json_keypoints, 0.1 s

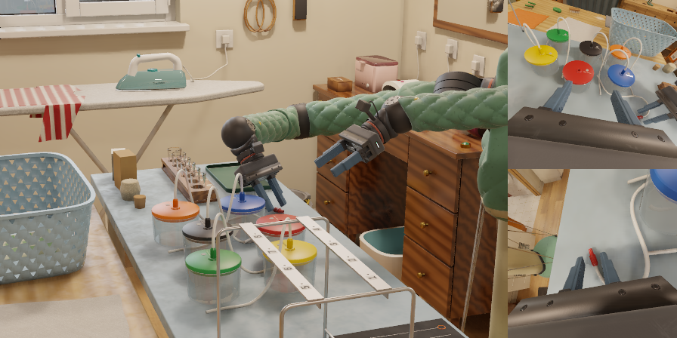R 489 -595 22, 19 61 -77, 88 -46 -14, 30. L 605 -411 177, 66 -57 -50, -66 -75 -2, 72. Camera 2327 248 724, -86 -42 -29, -44 90 0
{"right": {"points": [465.5, -668.1, 114.6, 467.1, -583.7, 25.8, 510.4, -606.5, 18.6]}, "left": {"points": [526.0, -343.0, 237.2, 574.3, -445.4, 176.3, 635.3, -376.6, 178.4]}}

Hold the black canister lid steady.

{"right": {"points": [465.2, -669.8, 140.6, 466.7, -586.4, 50.8, 509.6, -609.9, 43.4]}, "left": {"points": [525.9, -343.1, 237.1, 574.2, -445.5, 176.2, 635.2, -376.7, 178.4]}}
